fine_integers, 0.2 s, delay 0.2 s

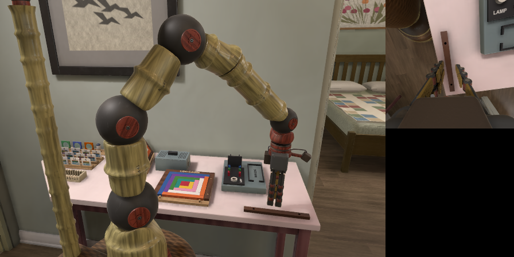R 410 -300 66, 0 1 -100, 99 14 0, 32. Base. Camera -419 -391 596, 85 41 -33, 43 -90 -1
40965,-30032,6554,-20567,-23643,-104,3218,0,0,0

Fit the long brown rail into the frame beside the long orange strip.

40744,-31200,5119,-19584,-24474,-18,3217,19,2,0
